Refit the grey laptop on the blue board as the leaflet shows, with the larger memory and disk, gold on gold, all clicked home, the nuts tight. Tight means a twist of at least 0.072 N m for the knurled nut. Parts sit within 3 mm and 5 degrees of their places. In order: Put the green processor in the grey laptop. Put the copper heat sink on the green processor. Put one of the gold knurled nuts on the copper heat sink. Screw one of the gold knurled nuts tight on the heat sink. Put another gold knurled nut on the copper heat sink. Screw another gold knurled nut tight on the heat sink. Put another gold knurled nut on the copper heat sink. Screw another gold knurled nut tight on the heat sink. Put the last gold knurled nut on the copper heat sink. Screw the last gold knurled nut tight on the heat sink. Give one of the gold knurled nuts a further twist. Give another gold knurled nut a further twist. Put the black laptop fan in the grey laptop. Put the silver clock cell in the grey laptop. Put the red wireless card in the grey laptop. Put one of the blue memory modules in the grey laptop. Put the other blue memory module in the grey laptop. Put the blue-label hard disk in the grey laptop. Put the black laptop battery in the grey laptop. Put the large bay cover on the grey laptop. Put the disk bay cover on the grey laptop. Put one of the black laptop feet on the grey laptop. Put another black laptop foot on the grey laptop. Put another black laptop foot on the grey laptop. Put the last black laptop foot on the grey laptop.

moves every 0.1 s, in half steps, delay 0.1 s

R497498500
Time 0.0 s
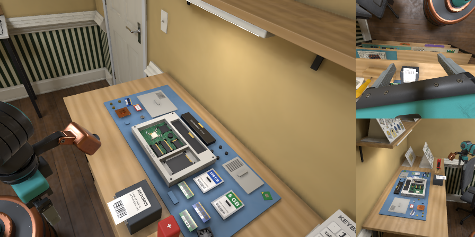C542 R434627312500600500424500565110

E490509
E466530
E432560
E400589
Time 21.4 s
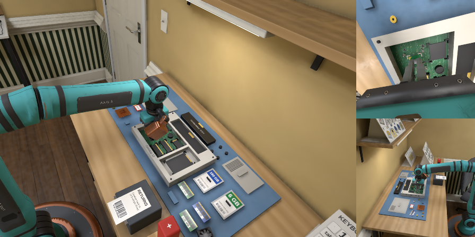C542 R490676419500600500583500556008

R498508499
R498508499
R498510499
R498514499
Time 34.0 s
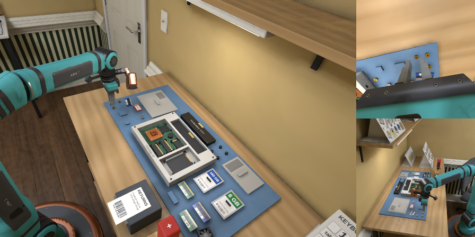C542 R434673465500600500446500584022

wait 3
R500512500
R499526502
R499538502
R500540500
R499534497
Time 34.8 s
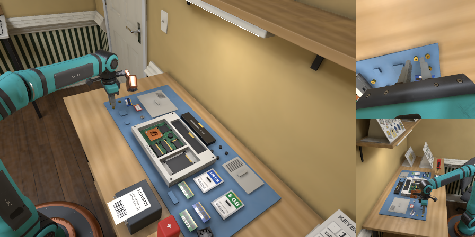C542 R434677466500600500446500584022

R499524497
R499512497
R501506498
hold
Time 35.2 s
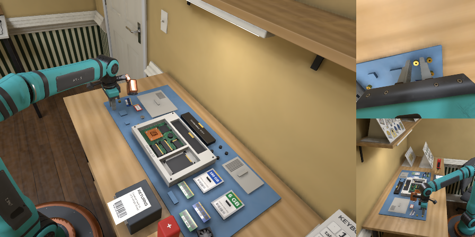C542 R434682465500600500446500584022

R498500499
hold
hold
hold
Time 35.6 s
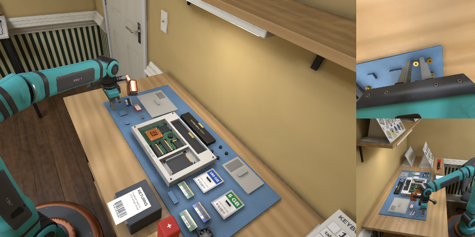C542 R434682466500600500446500584022

R501498498500500500487
hold
hold
hold
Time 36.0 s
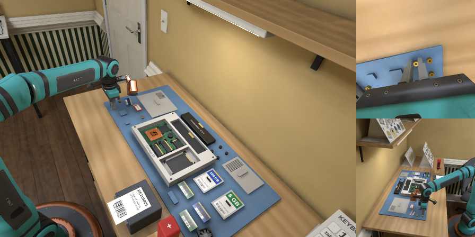C542 R434682465500600500446500584013

hold
R499498497500500500496
R499498497500500500504
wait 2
R499470497
R502444494500496500500
R519418479502482501500
R540416457500464500500
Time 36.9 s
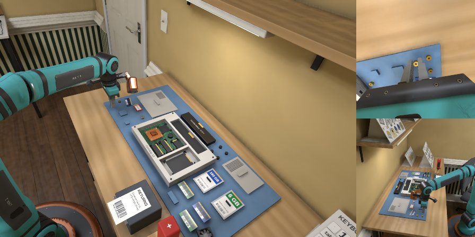C542 R435675465500600500443500582013

R570438427500438500500
R592468404500418500500
R606490391500406500500
R610498387499404498500
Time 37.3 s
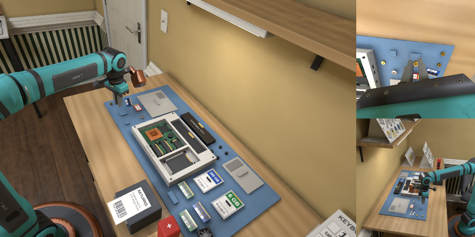C542 R450667450499600501413499549013

R610498385499402498500
R610498384499402498500
R610498384500402498500
R609500387500404498500
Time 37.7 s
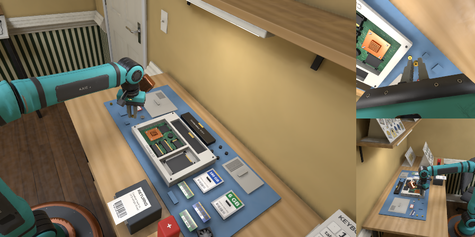C542 R470667430499600501400499490013

R604502393498408498500
R595506403499418498500
R568516430498440499500
R540526456498464499500
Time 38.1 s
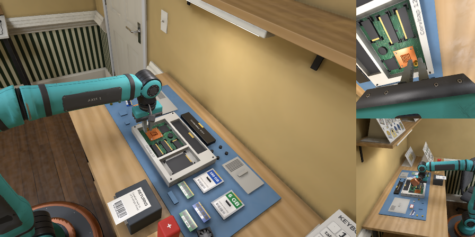C542 R487668413499600501418500443013

R516522480498482499500
hold
hold
hold
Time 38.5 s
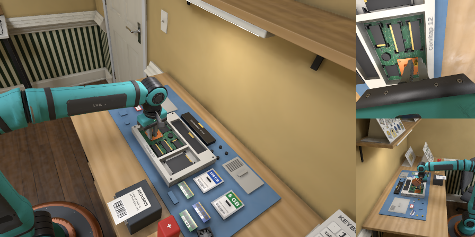C542 R489671410500600500423500437013

hold
hold
R497498500
R496498502
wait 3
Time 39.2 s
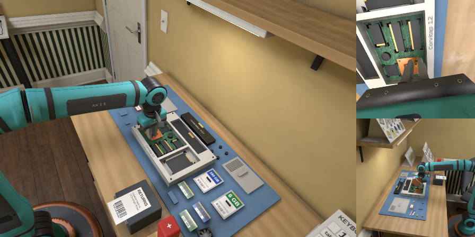C542 R489671411500600500423500437013

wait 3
R498506499500504500500
R500514497500506500500
R500518497500506500500
R498514499
R498510499
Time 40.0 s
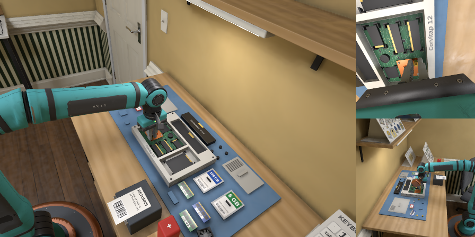C542 R489674410500600500421500439013

R498506499
R498506499
R497502500
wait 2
R496502499500546500500
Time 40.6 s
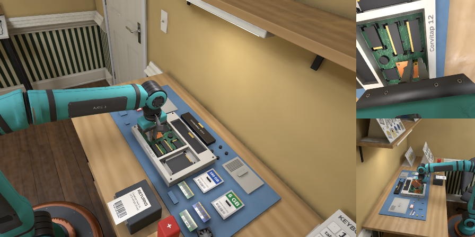C542 R489675410500600500421500439013

R496502499500592500500
R494502498500624500500
R494502499500632500500
R494502501500634500500
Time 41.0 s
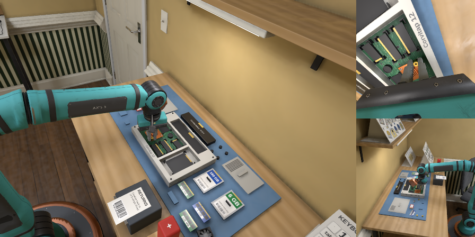C542 R488675410500600500401500489013

R494502502500634500500
R494502501500634500500
R494502502500634500510
R497502502500578500503
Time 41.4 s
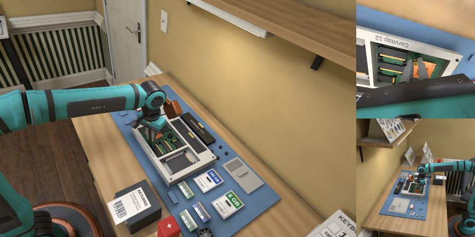C542 R488675410500600500424500565017

R499500499500490500500
R500498497500414500500
R500498497500380500500
R499498496500384500500
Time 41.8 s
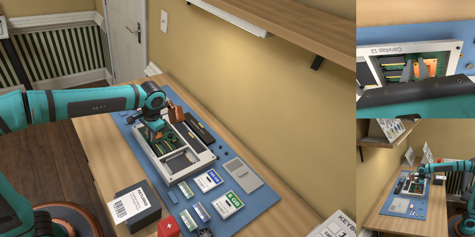C542 R488676410500600500420500560016

R496496489500424500500
R494496485
R499496486500492500500
R503498495
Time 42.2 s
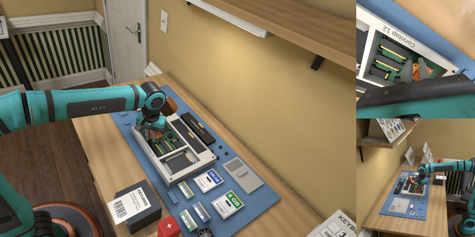C542 R488676409500600500402500520016

R506498509
R504498522
R506496529
R504498528
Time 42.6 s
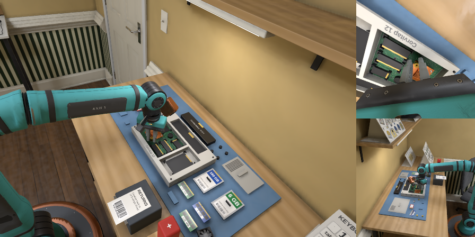C542 R489676411500600500402500520016

R498498519
R493498505
R490496490
R489496478
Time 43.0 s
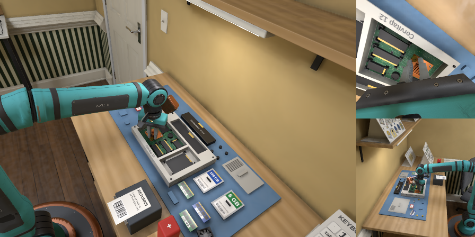C542 R489676413500600500402500520016

R490496471
R492498471
R498498480
R502498491500500500500
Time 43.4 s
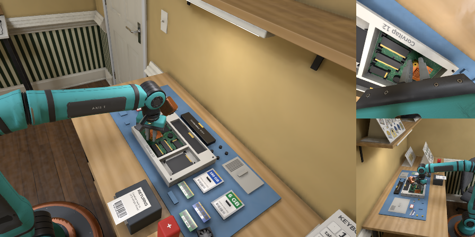C542 R488676409500600500402500520016

R506498507
R506498521
R506498527
R504498528
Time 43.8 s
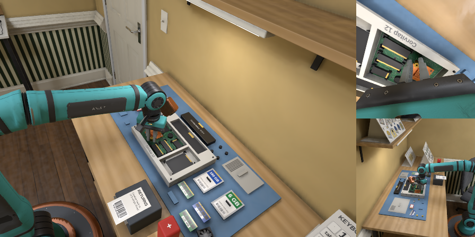C542 R489676411500600500402500520016

R498498519
R493498506
R490496490
R489496478
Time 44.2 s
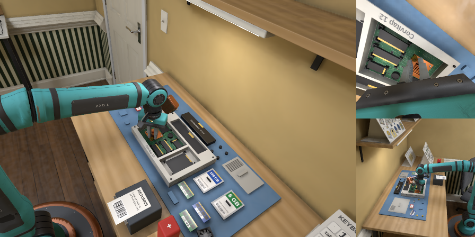C542 R489676413500600500402500520016

R490498471
R492498471
R498498480
R502498491
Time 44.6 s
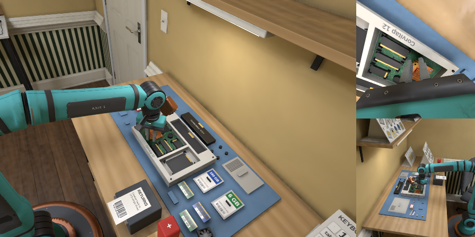C542 R488676409500600500402500520016

R506498509
R506498521
R506498527
R505498525
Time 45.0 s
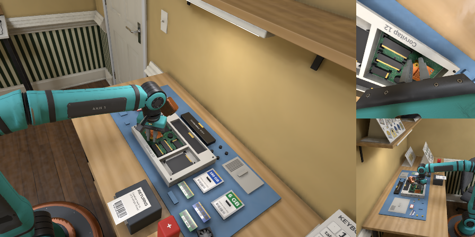C542 R489676411500600500402500520016

R504498518
hold
hold
hold
